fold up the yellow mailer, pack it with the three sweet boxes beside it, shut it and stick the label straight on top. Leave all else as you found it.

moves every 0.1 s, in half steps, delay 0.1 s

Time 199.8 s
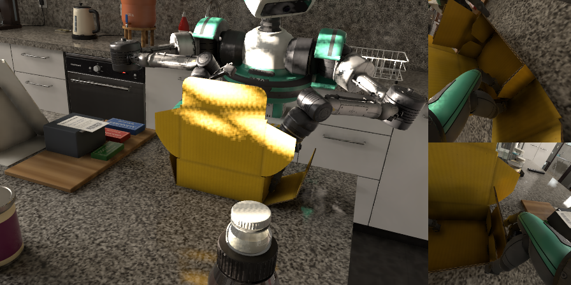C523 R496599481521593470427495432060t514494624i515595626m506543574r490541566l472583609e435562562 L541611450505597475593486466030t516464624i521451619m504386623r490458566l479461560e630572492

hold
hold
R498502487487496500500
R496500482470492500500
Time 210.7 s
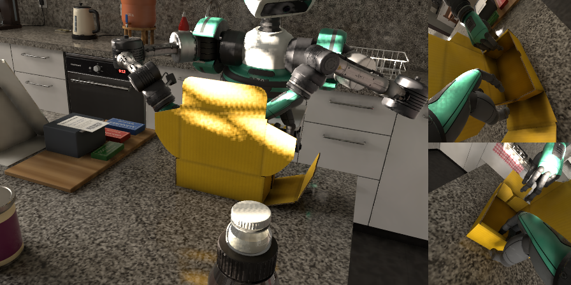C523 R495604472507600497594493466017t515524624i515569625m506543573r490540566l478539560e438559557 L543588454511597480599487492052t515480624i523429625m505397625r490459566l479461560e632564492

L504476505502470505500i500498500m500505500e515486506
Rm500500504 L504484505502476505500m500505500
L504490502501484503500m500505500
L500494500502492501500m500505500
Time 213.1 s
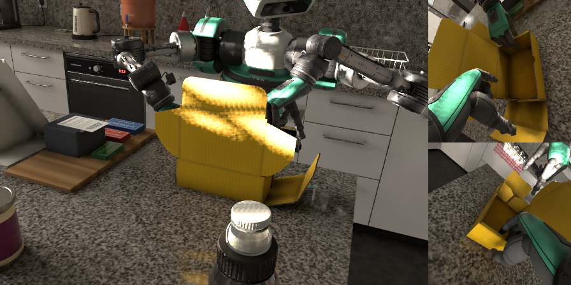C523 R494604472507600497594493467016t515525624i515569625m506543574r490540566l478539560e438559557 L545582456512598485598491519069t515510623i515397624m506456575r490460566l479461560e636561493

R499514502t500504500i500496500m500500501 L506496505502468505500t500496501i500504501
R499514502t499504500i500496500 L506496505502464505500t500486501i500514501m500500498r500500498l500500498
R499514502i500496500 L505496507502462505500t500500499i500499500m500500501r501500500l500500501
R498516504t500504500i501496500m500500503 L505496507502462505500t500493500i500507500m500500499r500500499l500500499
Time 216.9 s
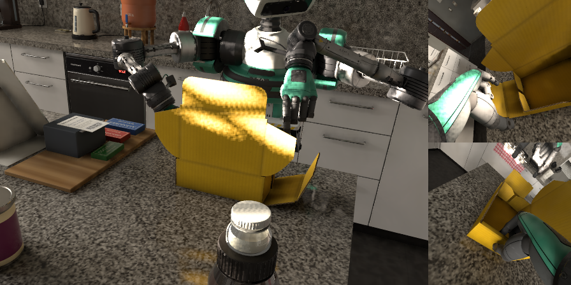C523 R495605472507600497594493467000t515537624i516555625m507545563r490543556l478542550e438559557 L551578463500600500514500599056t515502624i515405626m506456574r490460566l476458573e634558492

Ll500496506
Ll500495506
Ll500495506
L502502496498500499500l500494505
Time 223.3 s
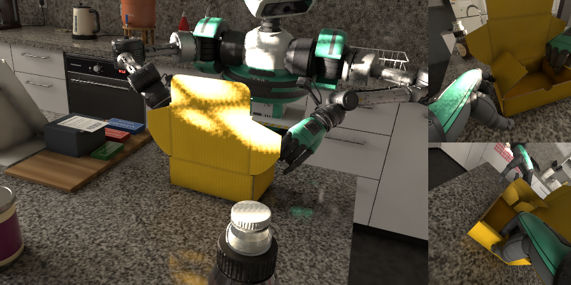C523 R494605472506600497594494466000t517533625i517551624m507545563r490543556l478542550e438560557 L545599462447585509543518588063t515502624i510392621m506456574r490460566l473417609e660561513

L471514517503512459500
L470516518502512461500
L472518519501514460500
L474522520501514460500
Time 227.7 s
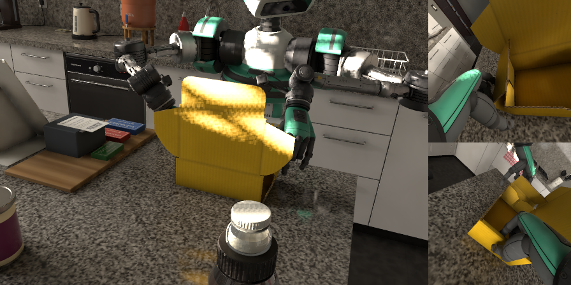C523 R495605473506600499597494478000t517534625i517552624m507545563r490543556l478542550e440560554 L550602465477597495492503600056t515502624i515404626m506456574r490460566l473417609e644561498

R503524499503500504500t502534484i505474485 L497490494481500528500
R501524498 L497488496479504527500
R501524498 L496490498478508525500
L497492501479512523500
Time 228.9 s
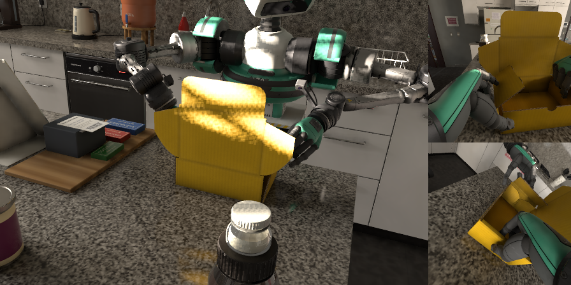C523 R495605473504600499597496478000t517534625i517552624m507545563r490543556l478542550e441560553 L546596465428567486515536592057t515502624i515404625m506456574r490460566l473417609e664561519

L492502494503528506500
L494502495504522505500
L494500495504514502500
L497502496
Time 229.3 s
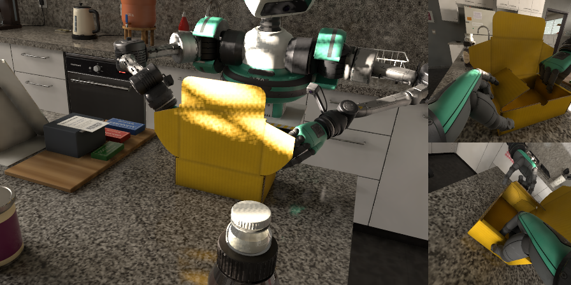C523 R495605473504600499597496478000t517534625i517552624m507545563r490543556l478542550e441560553 L545596465423564501530535589057t515502624i515404625m506456574r490460566l473417609e665561520

hold
hold
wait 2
L498504495
L499504493
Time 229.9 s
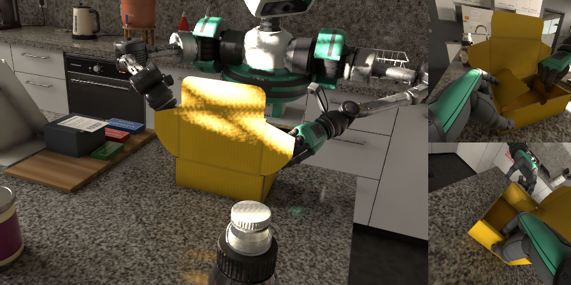C523 R495605473504600499597496478000t517534625i517552624m507545563r490543556l478542550e441560553 L545596465423564502532534588057t515502624i515404625m506456574r490460566l473417609e665561519

L499504493
hold
hold
hold
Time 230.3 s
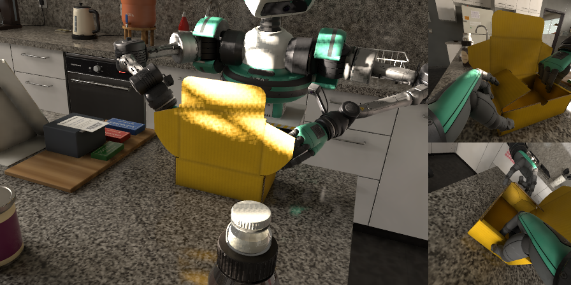C523 R495605473504600499597496478000t517534625i517552624m507545563r490543556l478542550e441560553 L545596464423564502532534588056t515502624i515404626m506456574r490460566l473417609e664561519

L496504495503504495500
L491506495505508487500
L488506494505510478500
L488508494506510471500
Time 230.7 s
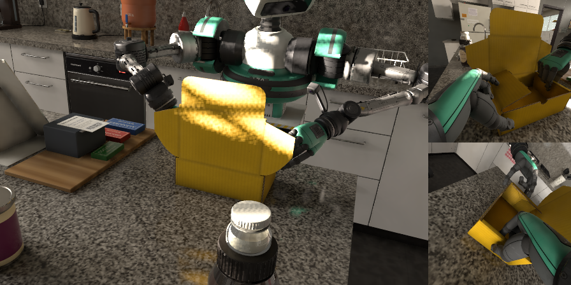C523 R495605473503600499597496478000t517534625i517552624m507545563r490543556l478542550e441560553 L544597464426568505535532588056t515502624i515404626m506456574r490460566l473417609e664560518

L488512496504508466500
L488514496503506463500
L489512494503504463500e469486464
L491510495503502463500e466480462
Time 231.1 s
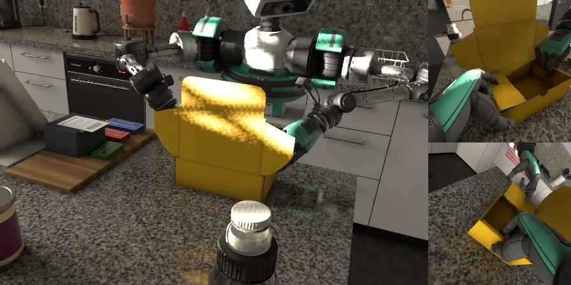C523 R495605473503600499597496478000t517534625i517552624m507545563r490543556l478542550e441560553 L542599465445583511547520586057t515502624i516403625m506456574r490460566l473417609e659558511

L493510496502500462500
L493512496500500462500
L491510495497500462500
L493512496497498462500
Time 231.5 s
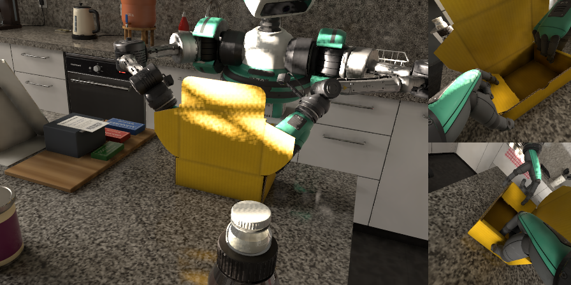C523 R495605473504600499597496478000t517535624i517552624m507545563r490543556l478542550e441560553 L542601465469594512552506585057t515502624i516403625m506457573r490460566l473417609e651554503

L495514497494496463500
L494514499494496463500
L496514498492492464500i499502500
L496514498490490468500e442476472
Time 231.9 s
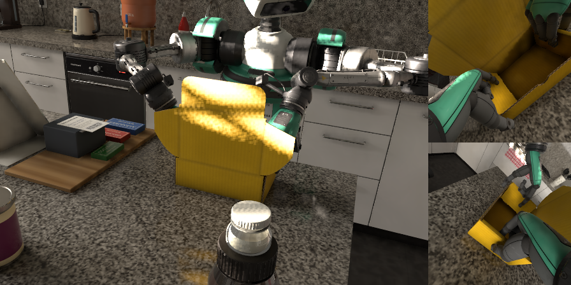C523 R495605473504600499597496478000t517535624i517552624m507545563r490543556l478542550e441560553 L541603465496600507551496586057t515502624i516403625m506456574r490460566l473417609e640551496

L497514501490488472500e447480477
L499516502491486475500
L498520504492488480500
L498524504494492486500
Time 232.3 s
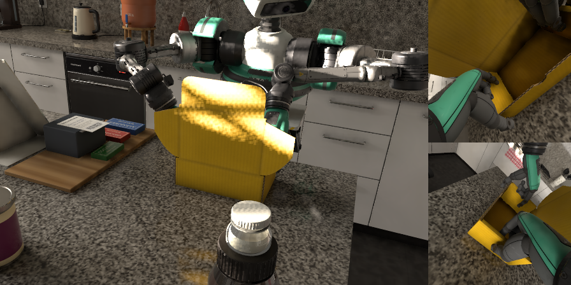C523 R495605473504600499597496478000t517535624i517552624m507545563r490543556l478542550e441560553 L542605465517598500542493591057t515502624i516402625m506456574r490459566l473417609e629547491

L498528504498496490500
L498530504500498491500
L498534504
L498536504
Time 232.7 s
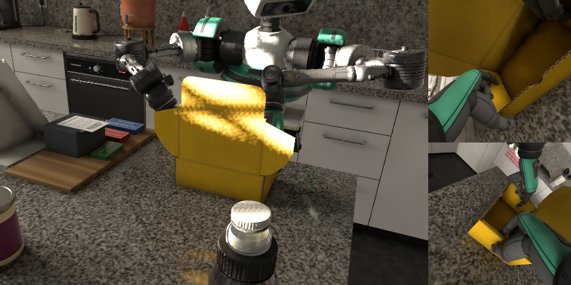C523 R495605473503600499597496478000t517535624i517552624m507545563r490543556l478542550e441560553 L542606465526596495537495593056t515502624i515404625m506456574r490459566l473417609e624546489

hold
hold
hold
hold
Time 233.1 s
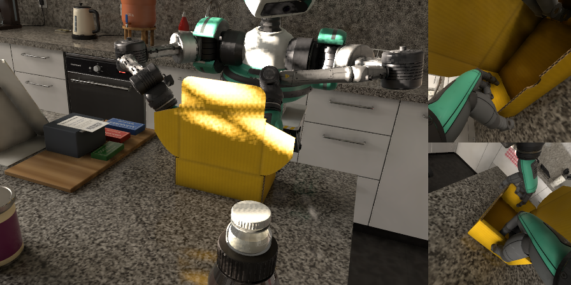C523 R495605473503600499597496478000t517535624i517552624m507545563r490543556l478542550e441560553 L542606465527596493537496593056t515502624i516405625m506456574r491459566l473417609e623546489

hold
L500522504508500497500
L501510503507498495500
L500504500505494491500
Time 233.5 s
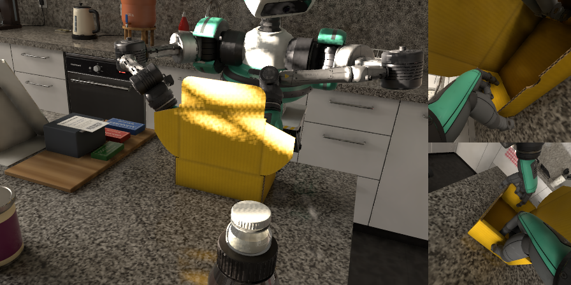C523 R495605473503600499597496478000t517535624i517552624m507545563r490543556l478542550e441560553 L542606465527596494537496593056t515502624i516404625m506456574r490459566l473417609e623546488

L500500500500488487500
L501498498497484485500
L503498495497484485500
L504500493498486486500e468486497
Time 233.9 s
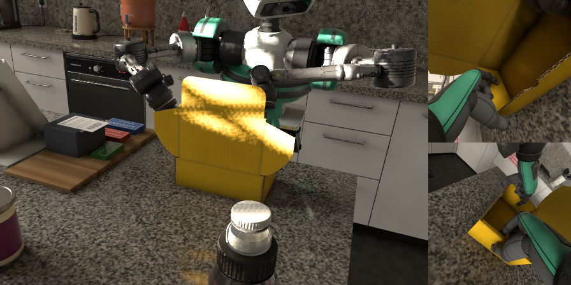C523 R495605473504600499597496478000t517535624i517553624m507545563r490543556l478542550e441560553 L543606466537593496529493595056t515502624i517404625m506456574r490460566l473417609e617545487

L505502494497490489500e474492498
L505506494e485500499
L505512494
L506516492
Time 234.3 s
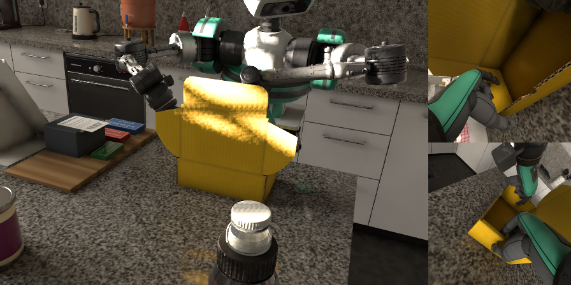C523 R495605472504600499597496478000t517536624i517553624m507545563r490543556l478542550e441560553 L543606466544590496523493597055t515502624i519406626m506456574r490460566l473417609e611544487

L506520492502498501500
L505524494504500505500
L505528494506504510500
L505532494508506511500
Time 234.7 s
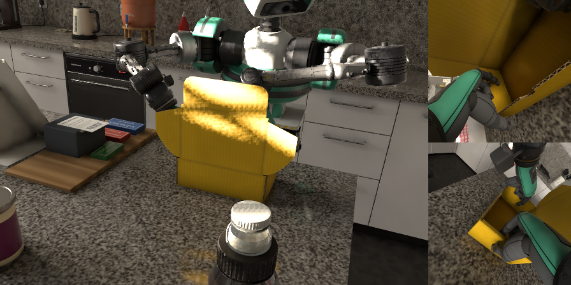C523 R495605473504600499597496478000t517536624i517553624m507545563r490543556l478542550e441560553 L543606465543590495524494597055t515502624i518407626m506456574r490460565l473417609e612544487

L506534497509506509500
L506542497
L506550497
L506550497
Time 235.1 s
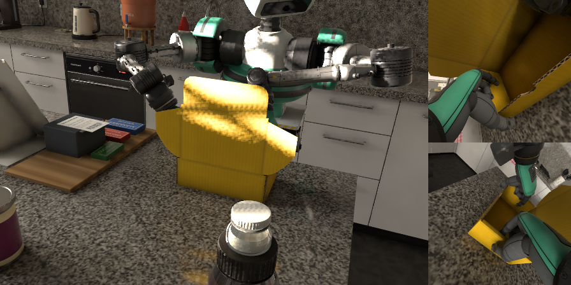C523 R495605473504600499597496478000t516536624i517553624m507545563r490543556l478542550e441560553 L542607465537593492529496596056t515502624i515405625m506456574r491461564l473417609e615545487

hold
R500504491502500501500 L500504491502500501500
hold
R499506493 L498506490
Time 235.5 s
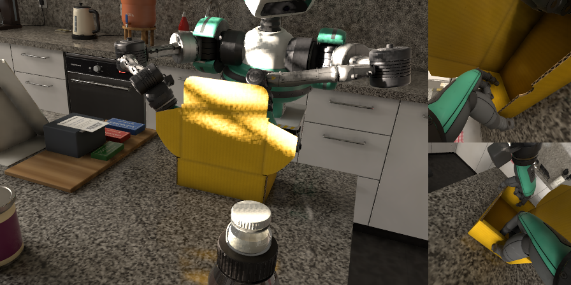C523 R495605472503600499597496478000t517535624i517553624m507545563r490543556l478542550e441560553 L542607465538592490528499596056t515502624i515405625m506456574r490460565l473417609e615545487

hold
hold
hold
hold
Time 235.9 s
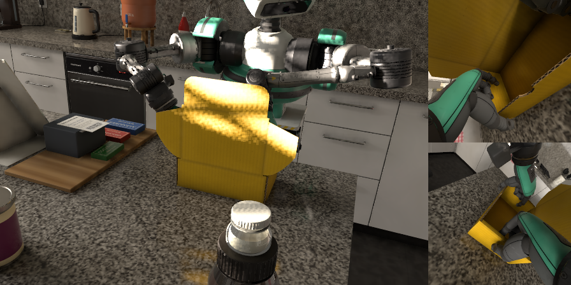C523 R495605472503600499597496478000t517535624i517553624m507545563r490543556l478542550e441560552 L542607464537592491528498596056t515502624i515405625m506456574r490460566l473417609e615545487

Rt501519493i503484493 L499504502t500493500i500505500l504529492
R498504499t500502500i500498500 L498502504l507545467
R499502502t499499500i498501500 L499500506t500494500i500505500l505537451
R499500502t497499499i494501499 L498494508t500498500i500501500
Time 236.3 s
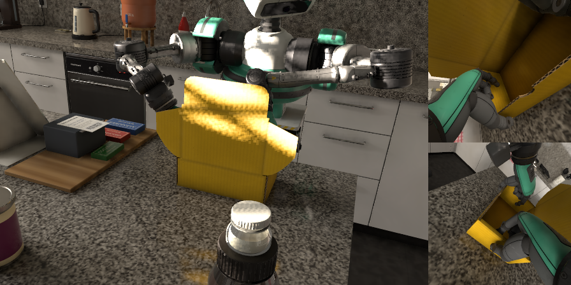C523 R495605471503600499597496478001t519534625i521555625m507545563r490543556l478542550e441560552 L542607464537592491528498596049t515497624i515410625m506456574r490460566l477456590e615545487

R500498500t499499499i498502499 L496474512t500491500i500508500m500500499r500500499
R500492500t500498499i499502499 L498448512t501483500i501516500m500500497r500500497l501499496
R502470501t499493500i498509500m500500502r500499502l500499501 L502428513502502501500t501477498i501522498l501499497e511468508
R499448502t499488500i498515501m500499507r500498506l501498505 L508422511501506503500t500505500i500496500m500500501r500500501l501500500e521468511
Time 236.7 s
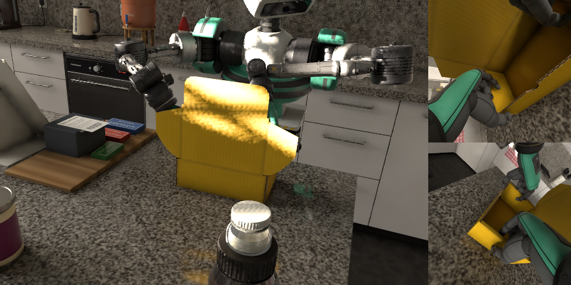C523 R495604472503600499597497478004t517532624i517557624m507545563r490543556l478542550e441560553 L542599467537593492529497596031t515485624i516421626m506456572r490460564l479461560e616543487

R493430510498500499500t499486500i499518501m500499505r500499505l500498504 L518436500502516510500e550478517
R482430522t499490500m500497505r500499503l501499506 L527456487503526515500
R456444549497504501500i500506500m499500506r500500502 L532466478502530517500
R431462577496506503500r500500502l501500504e448488588 L533474476502532517500
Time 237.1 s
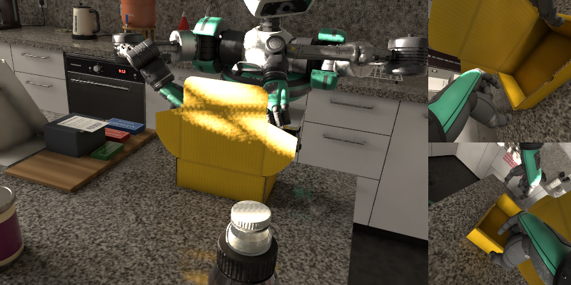C523 R492589475504600498597496478026t515518624i515576625m507543569r490541561l478540556e440555555 L546587466528595488542499591042t515493624i515414626m506456574r490460566l479461560e626539491

R417474594496506503500r500500502l500500502e447492606 L530474477501532519500
R415476598495506502500r500500502e456494615 L530474477501530519500
R413482597495506502500r500500502 L530474477501530519500
R413488597496506503500l500500501 L533478476501532519500
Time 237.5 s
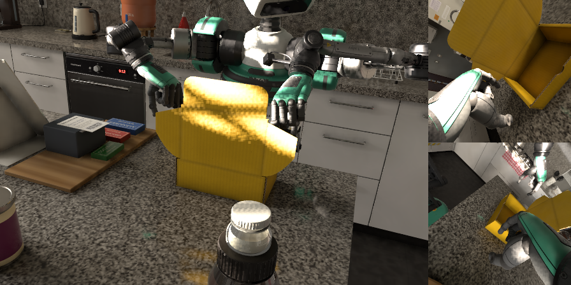C523 R475583494502600493596496473029t515517624i515576625m506544574r490541564l478539559e429553576 L551581460511598485562505579043t515493624i515414626m506456574r490460566l479461560e643543499

R413500597497504501500r500500502 L534478475502532517500
R413504597497504501500r500499501 L534476475502530517500
R413510597496506503500r500499501 L532476474501530519500
R417510594496506503500 L532478474501530519500
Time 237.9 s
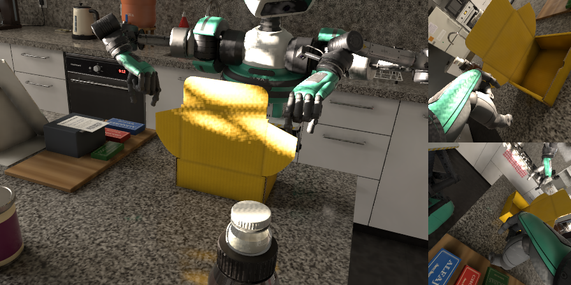C523 R456583515500599489595496469029t515517624i515576625m506544574r490541566l478539560e426554602 L558576455495599486577513562043t515493624i515414626m506456574r490460566l479461560e655547508

R427508584496504503500 L531478475502530517500
R438508571499504502500 L527480478502526514500
R453508552499504502500e515504549 L521484482501520512500
R466504534e511506531 L514490487500514509500
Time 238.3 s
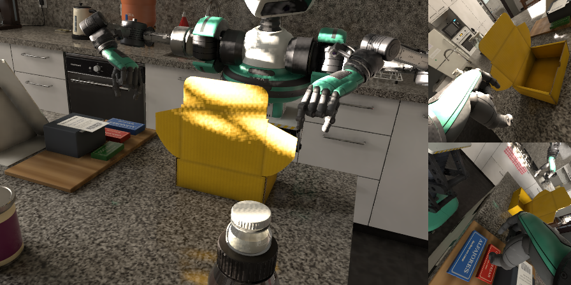C523 R441585532498599486594497465029t515517624i515576625m506544574r490540566l478539560e430553622 L563571450480597489586523546043t515493624i515414626m506456574r490460566l479461560e660550513

R482502518 L505496494500508504500
hold
hold
hold
hold
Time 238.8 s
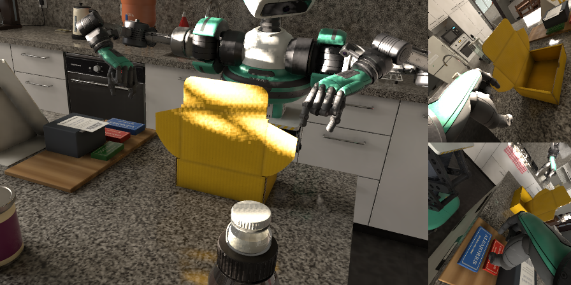C523 R438585535498599486594497465029t515517624i515576625m506544574r490540566l478539560e432554626 L564570449476597490587526542043t515493624i515414626m506456574r490460566l479461560e660551513

L500500500
R501498503 L502498501
R502498505 L503498504
L500498504
hold
R500498500
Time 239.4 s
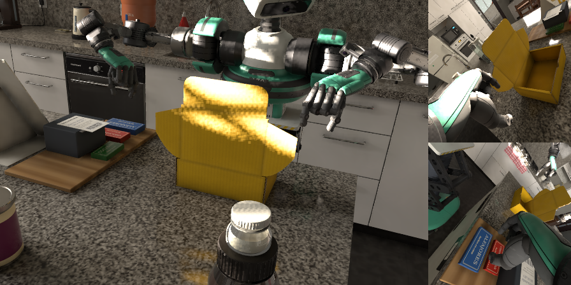C523 R438585535498599486594497465029t515517624i515576625m506544574r490540566l478539560e432554627 L564570450476597490587525542043t515493624i515414626m506456574r490460566l479461560e660551513

hold
Ri500501500
Rt500493502i500511500m500501505r500500502
Rt499475500i501528496m499514527r499501514l501499508
Rt499459492i504543487m498550541r496527543l499509532
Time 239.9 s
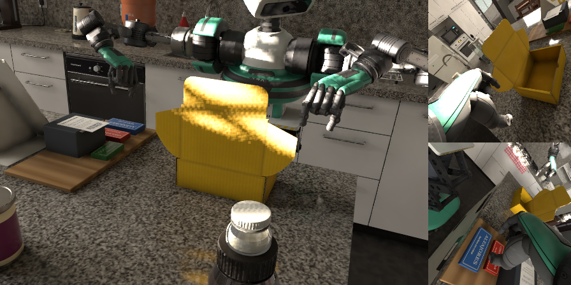C523 R438585535498599486594497465031t515515625i515579625m506544575r490540566l478539560e432554627 L564570450476597490587525542043t515493624i515414626m506456574r490460566l479461560e660551513

Rt498460485i505540483m498572531r495565545l494545544
Rt502470483m499568509r498581525l490581519
R500500500t500485488i503512492r500565497l491572496
Rt501494493m500519493r502532489l497541482
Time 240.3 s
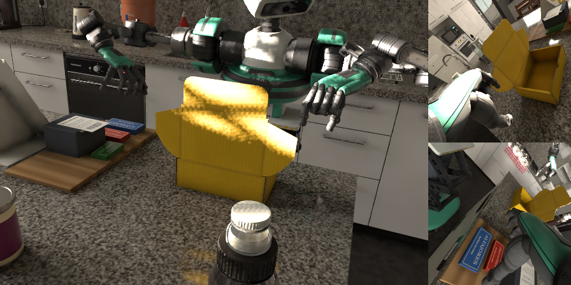C523 R438585535498599486594497465096t514470613i520625610m504611615r486596617l473581606e432554626 L564570450476597490587525542043t515493624i515414626m506456574r490460566l479461560e660551513

Rt500498497m500509496r501514493l500512489
R500504500t500504503i500497503m500499502r500499503l502501499
R503520495t500504504i500495504m500496504r500497504
R502538492t500504504i500495504r500495504
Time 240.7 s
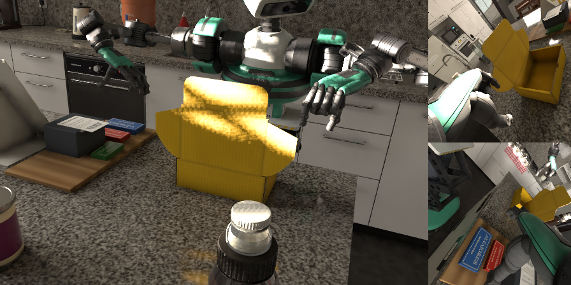C523 R438585535498599486594497465096t515465607i521629608m504629609r487629606l470621588e432554626 L564570450476597490587525542043t515493624i515414626m506456574r490460566l479461560e660551513

R502554492i500499501m501500500
R502564496t500504502i500498501m500500499
R500564500499502502500t500501501i499500500m501500500
R500558500t500502500i500498501m500498501
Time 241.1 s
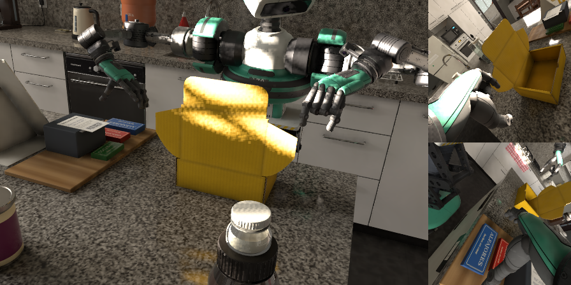C523 R439596534498599486594497465096t515469611i521625611m504625612r487625610l471620590e432554627 L564570450476597491587525542043t515493624i515414626m506456574r490460566l479461560e660551513

R500548500t500504502i500497502m500498502
R500536500t500499500i500499501
R500530500t500499500i500501500m500501500
R502524501t500502502i500499501m500499500
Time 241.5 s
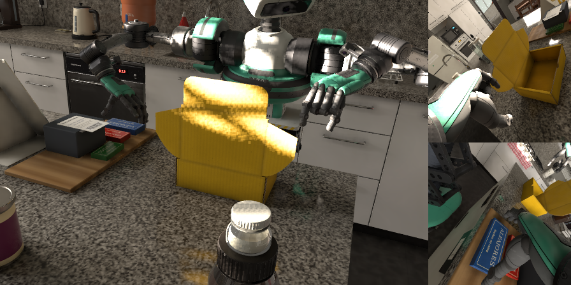C523 R439607534497599486593498464096t515472613i521622613m504623614r487625610l471620590e432555627 L564570450476597490587525542043t515493624i515414626m506456574r490460566l479461560e660551513

R500514500t500499499i500499500m500501500
Rt500502501i500498501m500499501
Rt500498499i500501500m500500501
hold
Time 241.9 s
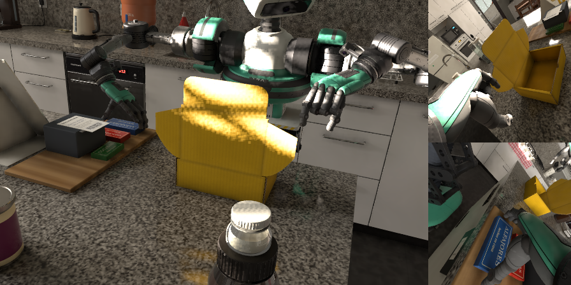C523 R439610534497599486593498464096t515471613i521622613m504624614r487625610l471620590e432555627 L564570450476597490587525542043t515493624i515414626m506456574r490460566l479461560e660551513

Rt500500501i500498501m500497502r500496503l501499501
Rt500504502i500494504m500495504r500495504l501498503
Rt500505503m500495504r500495504
Rm500495504r500495504l501496504
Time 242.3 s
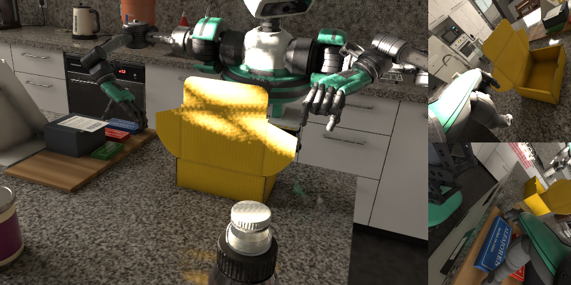C523 R439610534497599486593498464096t515472614i521620614m504621616r487622612l471619590e432555627 L564570450476597490587525542043t515493624i515414626m506456574r490460566l479461560e660551513

Rt500501501i500496503m500494504r500494504l500495505
Rt500501501i500496503m500494504r500494504l500495504
Rt500502501i500496503m500494503r500494503l500495504
Rt500504502i500495503m500494503r500494503l500496503
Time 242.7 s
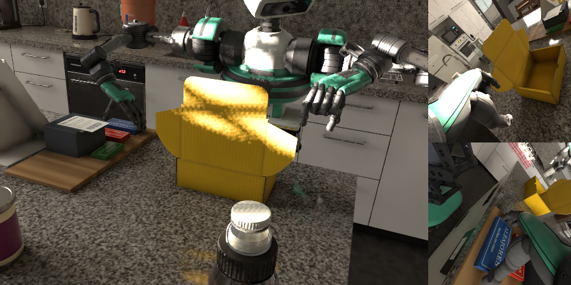C523 R439610534497599486593498464096t515476616i521615619m504614621r487615617l472613596e432555627 L564570450476597490587525542043t515493624i515414626m506456574r490460566l479461560e660551513

Rt500505502i500494503m500494503r500494503l500495503
Rt500502501i500494503m500499500l500496503
Rt500502501i500498501m500499500r500499500l500495503
R500502500t499506502i500497501m500498500r500499500
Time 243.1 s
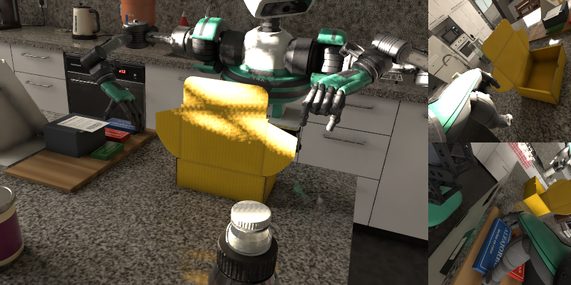C523 R439610534497599486593497464096t515478618i521611621m504610624r487610620l472607600e432555627 L564570450476597490587525542043t515493624i515414626m506456574r490460566l479461560e660551513

Rt499510504i500495502m500496501
Ri500494502
hold
Rm500495501
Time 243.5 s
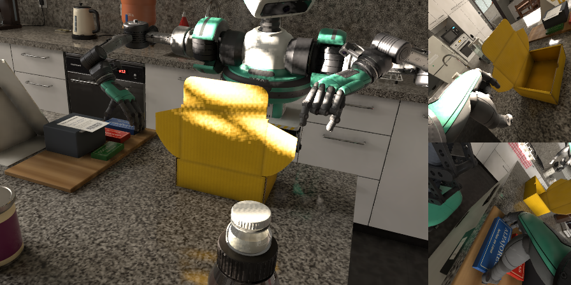C523 R439610534497599486593498464096t515481619i521612621m504611623r487610620l472603602e432555627 L564570450476597490587525542043t515493624i515414626m506456574r490460566l479461560e660551513

R502504501t500507502r500498501
hold
hold
R503506499t500506501i500493502r500496501
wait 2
R500506500
hold
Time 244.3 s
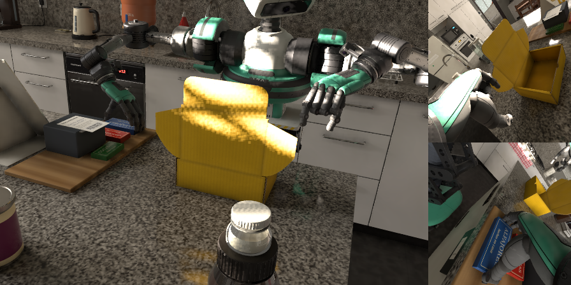C523 R439610534497599486593498464096t515481619i521611621m504610623r487610620l472603602e432555627 L564570450476597490587525542043t515493624i515414626m506456574r490460566l479461560e660551513

R502508501
hold
Rt499506502r501498501
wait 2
R500486500
R500462500
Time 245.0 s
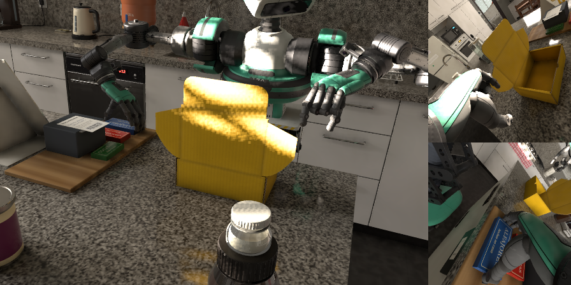C523 R439610534497599486593498464096t515481619i521611621m504610623r488610620l472603602e432555627 L564570450476597490587525542043t515493624i515414626m506456574r490460566l479461560e660551513

R501434498t499505501r500496501
R506416497
R524414481
R544424462
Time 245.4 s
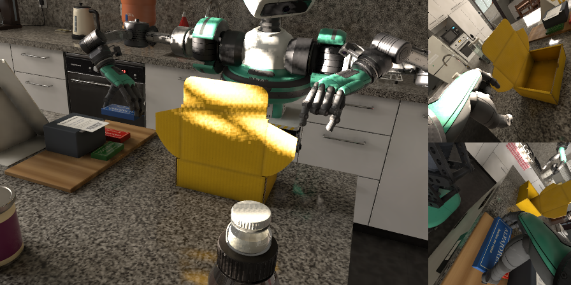C523 R440596533497599486593498464096t516481619i521611621m504610623r488610620l472603602e432554627 L564570450476597490587525542043t515493624i515414626m506456574r490460566l479461560e660551513

R570444439
R588464422
R599480414e477500407
R600492412498498499500e485494400
